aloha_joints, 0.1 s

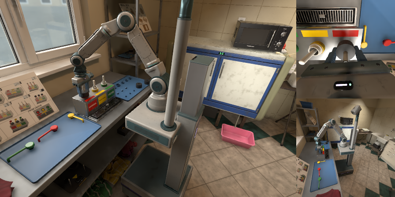R joints -3 31 29 105 -19 49 -147, 506 211 959, 0 0 -100, -14 99 0, 55. Torso joints 526. Base. Camera -289 777 1483, 41 -75 -52, -86 -51 5
[-0.056, 0.538, 0.499, 1.835, -0.328, 0.849, -2.568, 0.50, 0.526, 0.000, 0.000, 0.000]

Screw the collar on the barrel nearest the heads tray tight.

[-0.141, 0.515, 0.384, 1.838, -0.250, 0.832, -2.138, 0.41, 0.526, 0.000, 0.000, 0.000]
